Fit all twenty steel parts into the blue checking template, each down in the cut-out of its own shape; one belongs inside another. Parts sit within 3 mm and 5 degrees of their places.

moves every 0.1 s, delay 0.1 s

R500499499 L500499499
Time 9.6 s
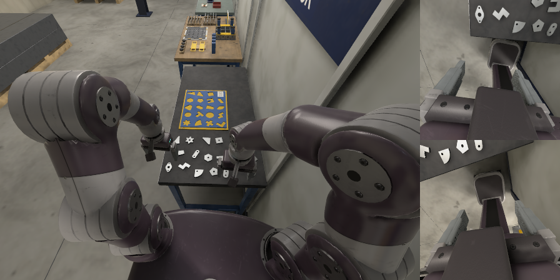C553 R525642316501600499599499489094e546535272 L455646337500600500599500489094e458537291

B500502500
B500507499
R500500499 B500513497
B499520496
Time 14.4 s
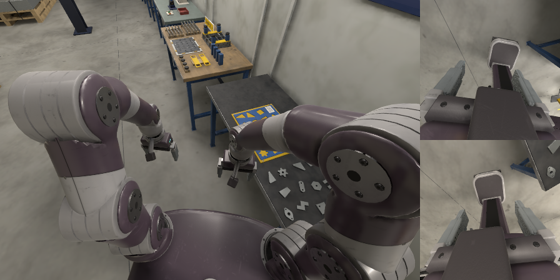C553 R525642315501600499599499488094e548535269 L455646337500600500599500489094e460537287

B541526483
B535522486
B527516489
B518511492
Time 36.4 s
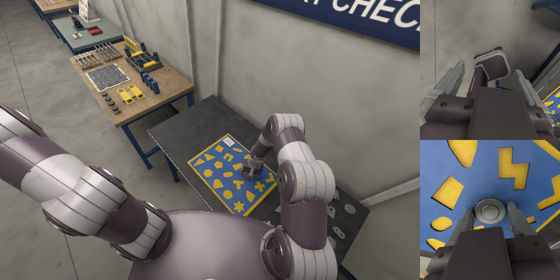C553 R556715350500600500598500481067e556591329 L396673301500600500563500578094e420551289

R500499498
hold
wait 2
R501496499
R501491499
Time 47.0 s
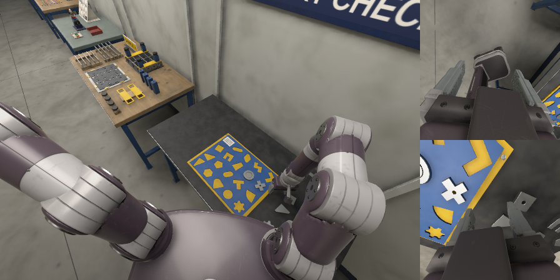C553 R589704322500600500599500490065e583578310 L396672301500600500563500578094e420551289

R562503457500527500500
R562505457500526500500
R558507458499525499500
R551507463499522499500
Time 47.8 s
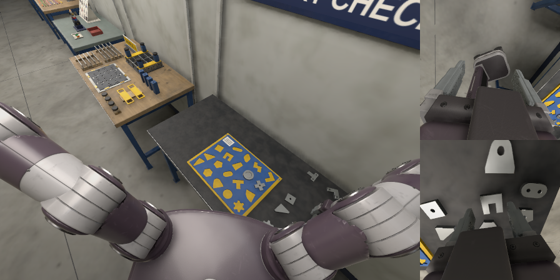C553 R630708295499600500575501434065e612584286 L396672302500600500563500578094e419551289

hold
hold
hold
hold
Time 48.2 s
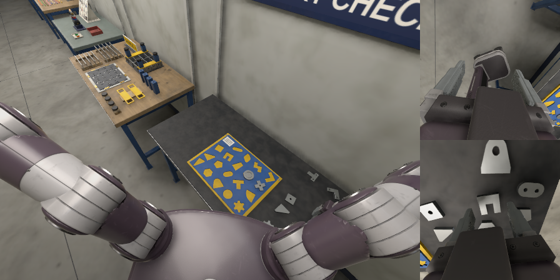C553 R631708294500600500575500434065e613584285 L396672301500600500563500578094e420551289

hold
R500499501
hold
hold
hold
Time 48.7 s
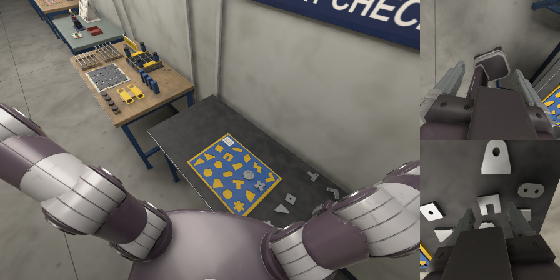C553 R631708294500600500575500434065e613584286 L396672302500600500563500578094e420551289

R499506499500501500500
R498513499
R499517499500501500500
R499517500
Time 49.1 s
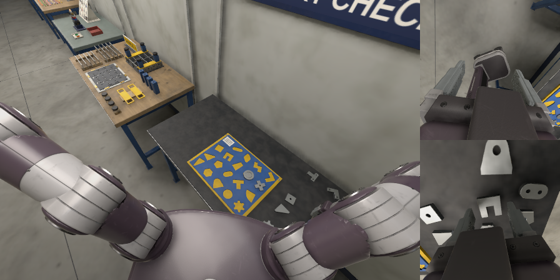C553 R630711294500600500574500433065e613586286 L396672302500600500563500578094e420551289

R499513500
R499507499
R500502499
hold
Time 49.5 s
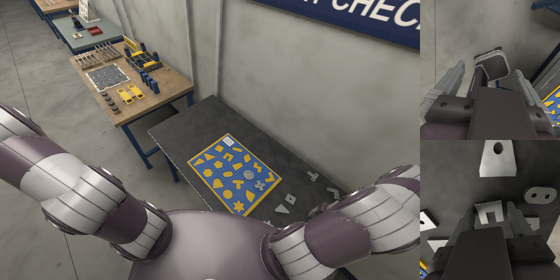C553 R630716294500600500574500432065e615591287 L396672301500600500563500578094e420551289

hold
R500499500500500500473
hold
hold
hold
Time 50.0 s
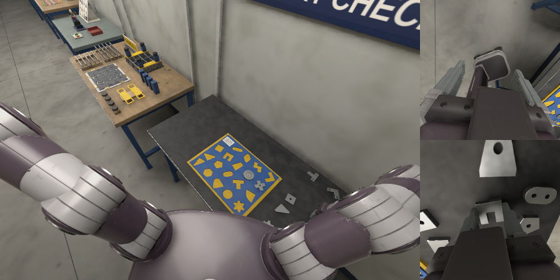C553 R630716294500600500574500432047e615591287 L396672302500600500563500578094e420551289

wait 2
R499495499
R499489500
R498482501
R494477505
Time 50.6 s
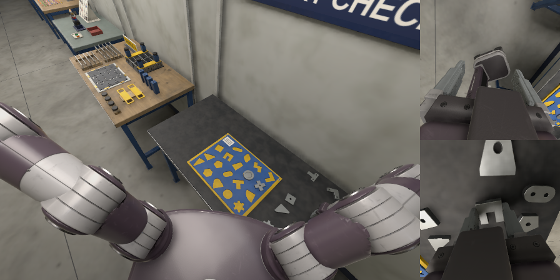C553 R630714294500600500574500432047e614590286 L396672301500600500563500578094e419551289

R482477516
R469481528501499500500
R457487539501498500500
R449492545500497501500
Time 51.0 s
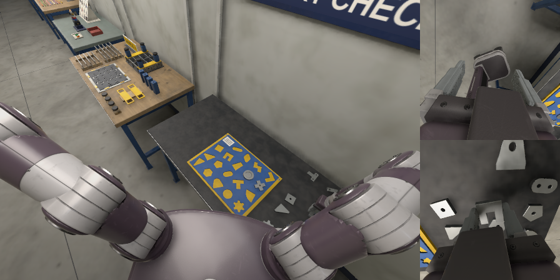C553 R623706301501600500574500433047e607581291 L396672302500600500563500578094e420551289

R446496548500497501500
R446497549501498501500
R446497548501498501500
R445497548501497501500
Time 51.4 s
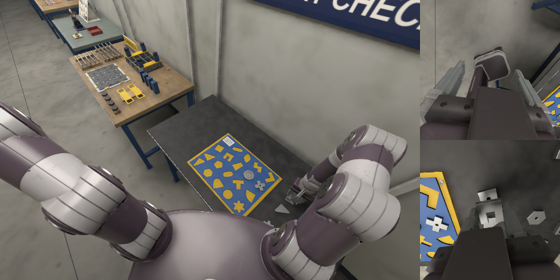C553 R601704319501600499576499435047e591578307 L396672301500600500563500578094e420551289

R445498548501497501500
R445499548501498501500
R445500548501498501500
R445500549501497501500
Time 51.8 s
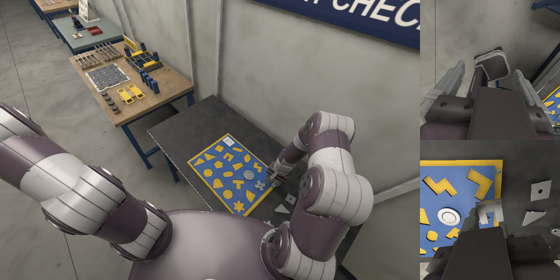C553 R579703339501600499579499438047e572580318 L396672301500600500563500578094e420551289

R446501548501497501500
R446501548501497501500
R446502548501498502500
R446502547501498502500
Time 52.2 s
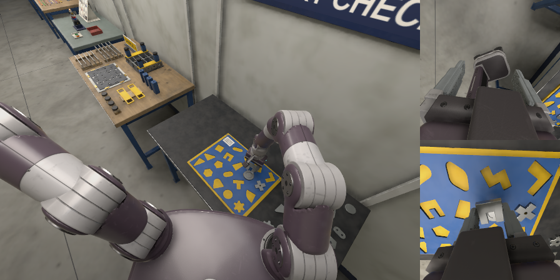C553 R556704359501600500581499441047e555585326 L396672301500600500563500578094e420551289

R450503544501497501500
R455503539
R469501527501499501500
R483500515501499501500
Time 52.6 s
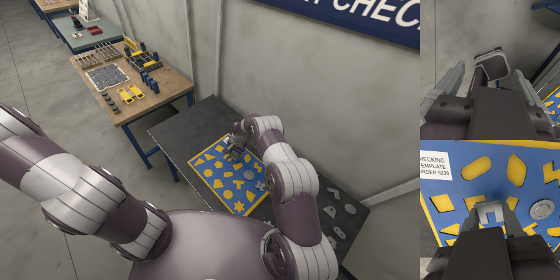C553 R535705377501600499583499444047e542597331 L396672301500600500563500578094e420551289

R494499506
hold
hold
hold
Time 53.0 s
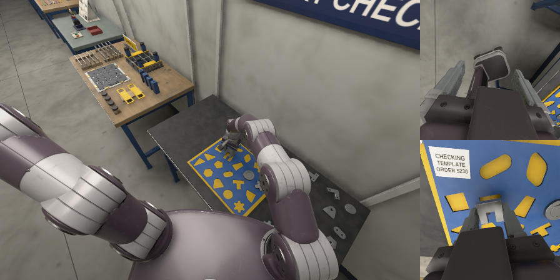C553 R530705382500600500583500445047e540601331 L396672301500600500563500578094e420551289

R500506497
R500512495
R500514495
R500512497
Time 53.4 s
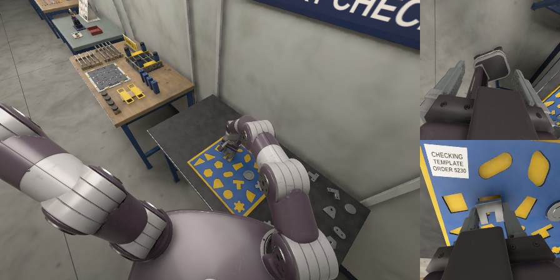C553 R530708381500600500583500444047e540603332 L396672301500600500563500578094e420551289

R500509498
R501505498
R501503499
R501503499
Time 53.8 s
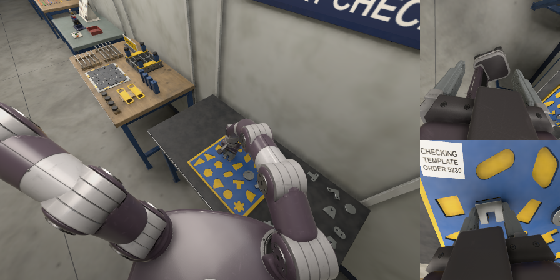C553 R530713380500600500583500445047e539606332 L396672301500600500563500578094e420551289

hold
R501501499
hold
hold
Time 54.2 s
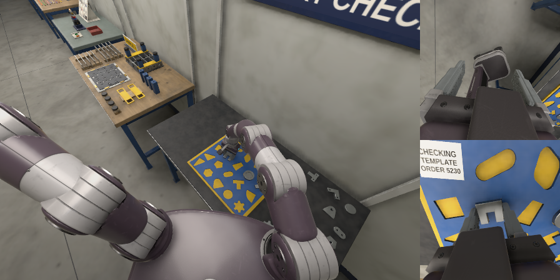C553 R530714380500600500583500445047e539608332 L396672301500600500563500578094e420551289

R501500499500500500510
hold
hold
R500499499
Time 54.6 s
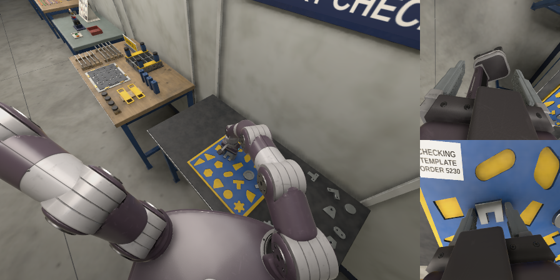C553 R530714380501600500583499444057e539608332 L396672301500600500563500578094e420551289

hold
hold
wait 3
R502499498
hold
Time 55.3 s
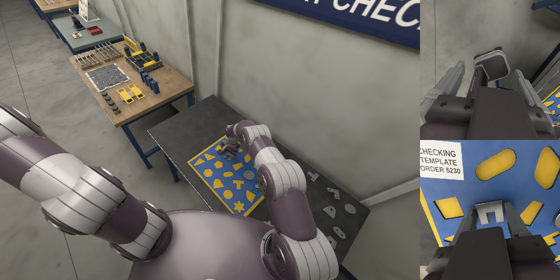C553 R530714380500600500583500445057e539608332 L396672301500600500563500578094e420551289

hold
hold
R501495499
R501490499
R502485497
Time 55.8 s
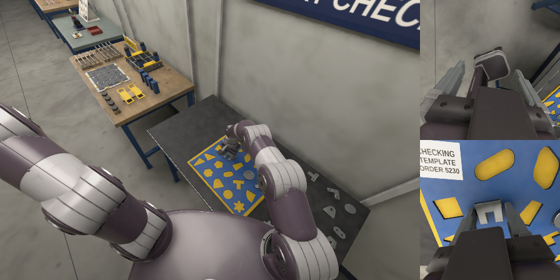C553 R530714380500600500583500445057e539607332 L396672301500600500563500578094e420551289

R506483494
R517484483
R528486471500500500507
R538490460
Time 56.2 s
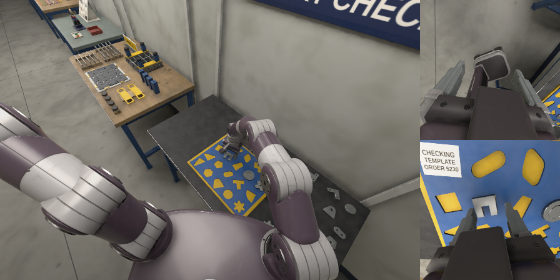C553 R533708377500600500583500445057e541599331 L396672301500600500563500578094e421551289

R544494454
R547497452
R548498451
R548498451
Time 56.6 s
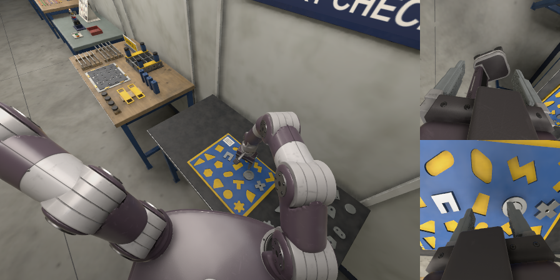C553 R550705360500600501583501445064e552586326 L396672301500600500563500578094e420551289

R548498451
R548499450499501499500
R548499450
R547500450
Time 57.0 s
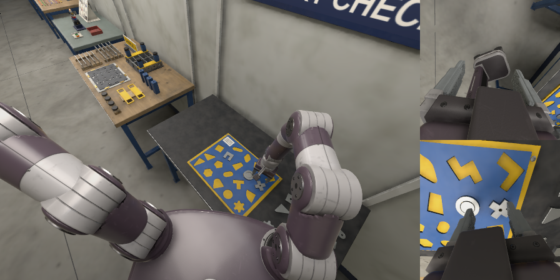C553 R570704340500600501583501444064e567580319 L396672301500600500563500578094e420551289

R547501450
R548501451e540499466 Le499500500
R548501451e537502457 Le498500500
R548501450e536502456 Le498500500
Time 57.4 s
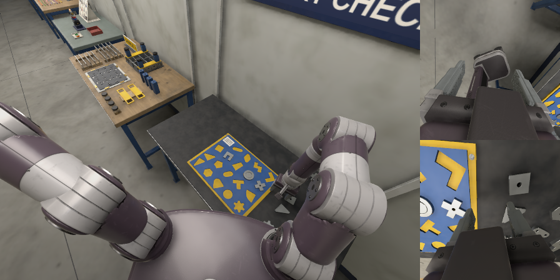C553 R589704320500600500583500444064e584578309 L396672301500600500563500578094e420551289

R548502450e538502460
R548503450e537504460 Le499500500
R548503450
R548503450499501499500
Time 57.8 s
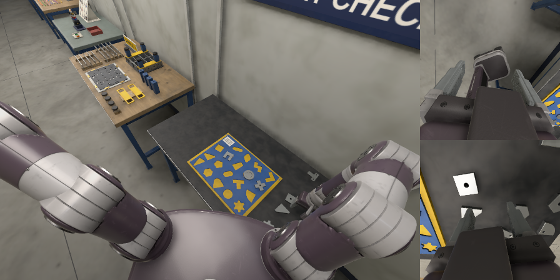C553 R609705300499600501583501444064e599579292 L396672302500600500563500578094e419550290

R547504450
R544504453
R539503458
R527502471
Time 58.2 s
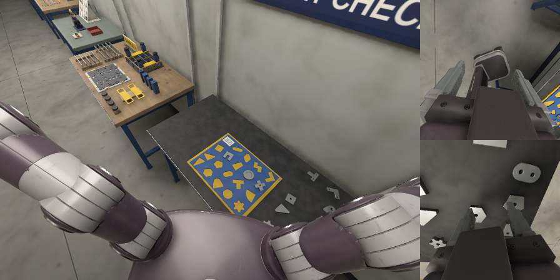C553 R628706281499600501582501443064e611582275 L396672302500600500563500578094e419550290

R516501484
R507500493
hold
hold
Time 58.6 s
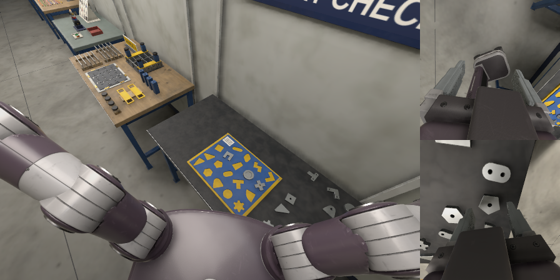C553 R636707273499600500582501443064e615584269 L396672302500600500563500578094e419550290

hold
hold
hold
hold
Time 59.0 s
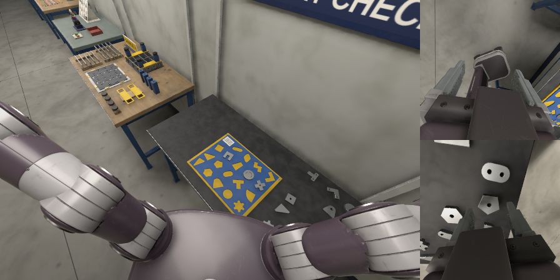C553 R636707273500600500582500443064e615584269 L396672302500600500563500578094e419550290

R499500501
hold
hold
hold
R498506500
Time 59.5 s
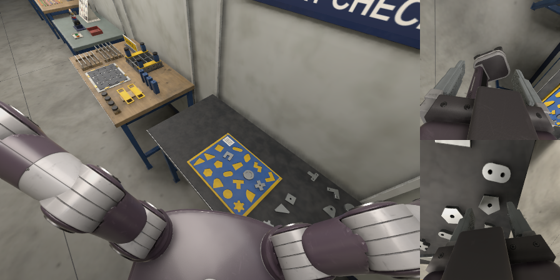C553 R636707273500600500582500443064e615584269 L396672302500600500563500578094e419550290

R497512500500501500500
R497517500
R498517500
R498513500
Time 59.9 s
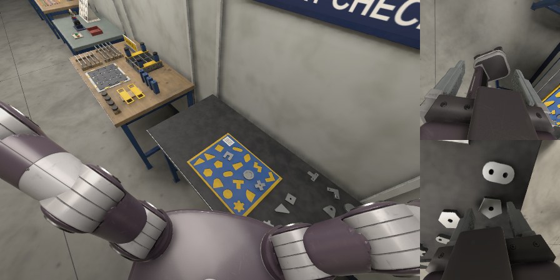C553 R635713273500600500582500443064e616588269 L396672302500600500563500578094e419550290

R499507499
hold
R500500500
hold
R500500500500500500474
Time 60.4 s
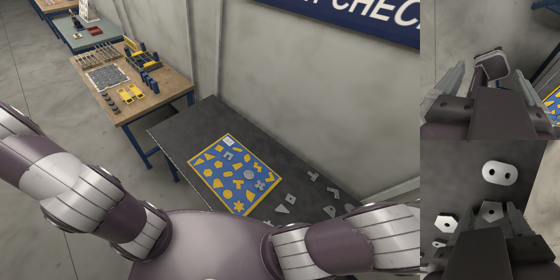C553 R635716273500600500582500443064e617591270 L396672302500600500563500578094e419550290

hold
hold
hold
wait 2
R500494500
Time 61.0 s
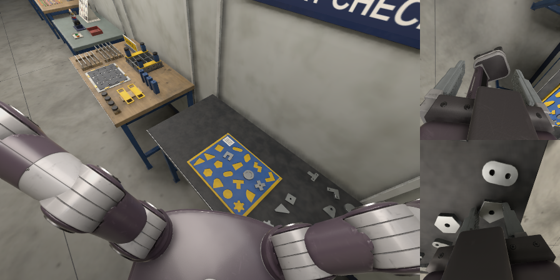C553 R635716273500600500582500443048e617591270 L396672302500600500563500578094e419550290

R499488500
R498482501
R493478504500499500500
R482478515500498500500
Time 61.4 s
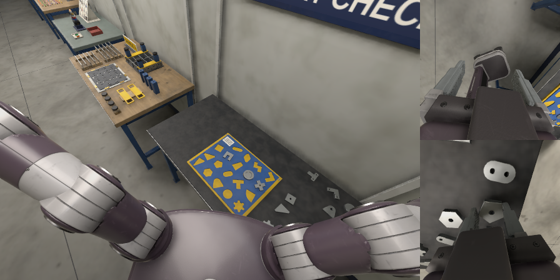C553 R634711273500600500582500443048e616588269 L396671302500600500563500578094e419550290

R469481525500496500500
R457488535500495500500
R450493541501494501500e471491534 Le499500500
R447496543501494501500e464495535 Le498500500
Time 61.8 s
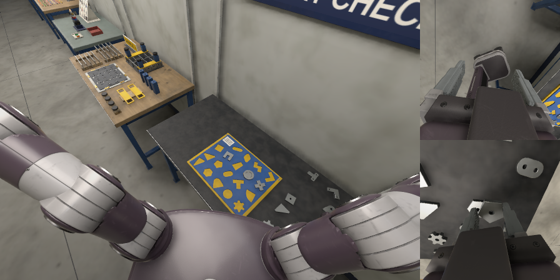C553 R620704285501600499585499448048e608579277 L396672302500600500563500578094e419550290

R446497543500494501500
R446497543500494501500
R447497543500493501500
R448497544500493500500
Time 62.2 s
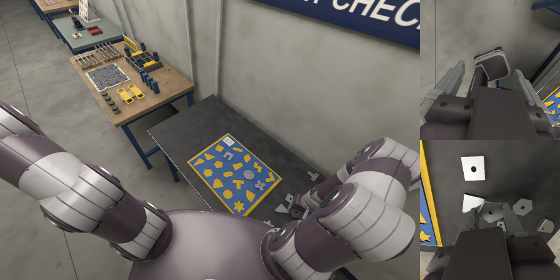C553 R597703302500600500590500455048e594577294 L396672302500600500563500578094e419550290

R448497545500494500500
R448497545501494501500
R448497546501494502500
R447498545501494502500
